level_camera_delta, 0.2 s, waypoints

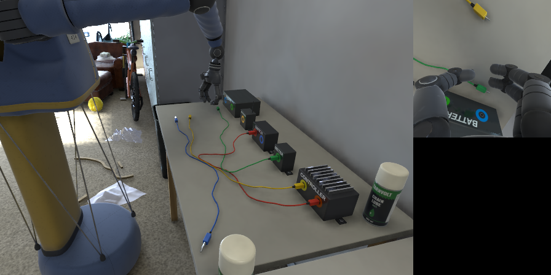R 19 519 1366, -13 99 -10, -58 0 82, 26, tips 0 -25 159, 15 24 160, -15 24 160. Base. Camera 571, 0 47 88, 100 -1 0

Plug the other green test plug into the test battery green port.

R500510501499523503501t500499500i500501499m500501500 B500500500
